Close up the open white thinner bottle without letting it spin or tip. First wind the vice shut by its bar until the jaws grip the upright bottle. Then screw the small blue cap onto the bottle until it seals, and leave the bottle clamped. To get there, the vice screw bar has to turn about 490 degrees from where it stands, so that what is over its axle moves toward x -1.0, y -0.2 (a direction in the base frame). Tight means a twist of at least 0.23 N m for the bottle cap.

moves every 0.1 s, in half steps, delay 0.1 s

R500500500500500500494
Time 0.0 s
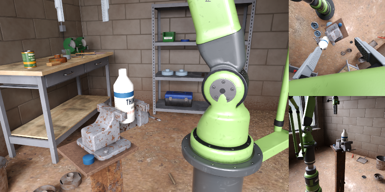C518 R459494399500600500415500447104

R507508507496494501500
R520520518490484500481
R538538535480474502500
R552554546472464504480
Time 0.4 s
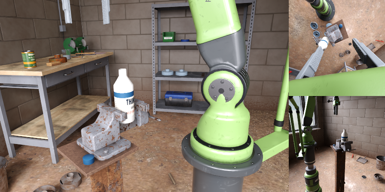C518 R462497401500600495419497441085

R560564553469456510500
R562570555469452519479
R564574554471452526500
R564578552474452532478
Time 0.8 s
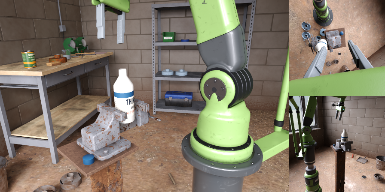C518 R475511413495596471444474422058

R561580549479454539500
R559582549485456544478
R555584548489460547500
R552590546492464551479
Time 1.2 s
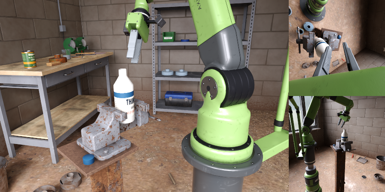C518 R490531425477585452488448415027

R549590541497468554500
R547596539503470556480
R543598538510474557500
R537600533511478555500
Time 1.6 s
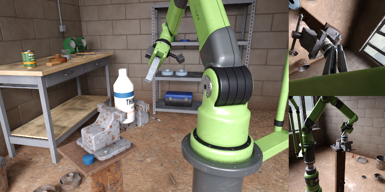C518 R500551433456571445528452417000

R530602528512484547500
R521598520514490536500
R513584514511494522500
R505560505506498509500
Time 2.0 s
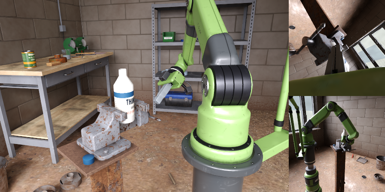C518 R505572438442561446546469417000

R502540502
R500520500
R500506500
R500502500
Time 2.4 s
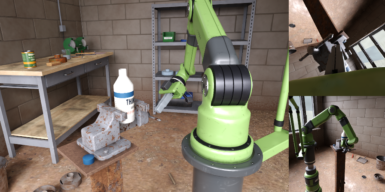C518 R505577438442561446546471416000

R500500500
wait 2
R495510497
R488528490
R487544488
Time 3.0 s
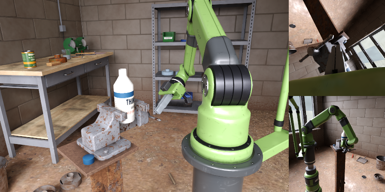C518 R504579438442561446546470416000

R494552489
R495564497
R491578508
R481582528502498500500
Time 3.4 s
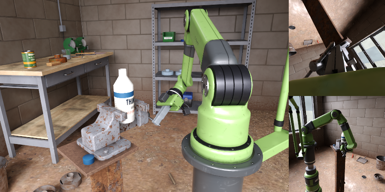C518 R502593436442561446546470417000

R467576550
R455556569504500497500
R453536579504500497500
R446504585
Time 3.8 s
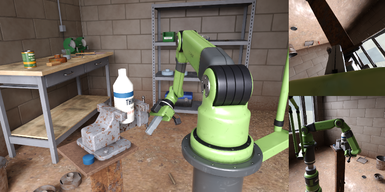C518 R495604446443561446547471417000

R440470578
R447440562500500500500
R459420547498502502500
R476406523
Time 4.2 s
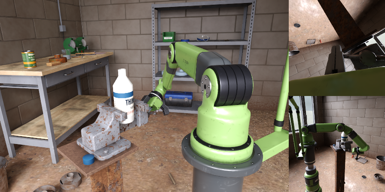C518 R483595462442561445547470417000

R492396502
R509398476
R527412454498502502500
R542436434
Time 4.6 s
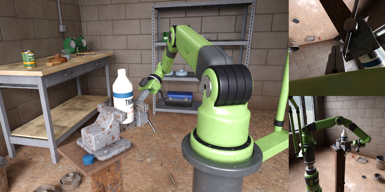C518 R485576458441561446547471416000

R547456421
R552484414
R561522418
R555554431500498498500
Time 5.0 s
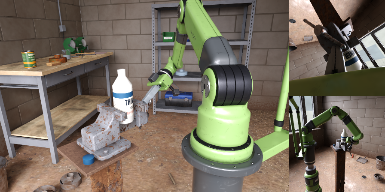C518 R496573443440560447546472416000

R545574442
R526592468499498496500
R510602488
R489600515502498498500
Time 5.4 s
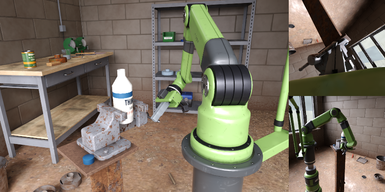C518 R501588435441560446546470417000

R474590540
R460568561504500497500
R451548578504500497500
R450520586
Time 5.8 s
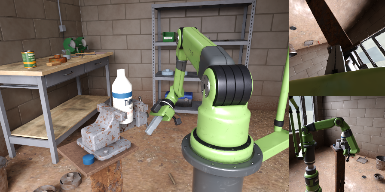C518 R494603443442561445547470417000

R441484582500500500500
R443452571
R452428555
R466412535500502502500
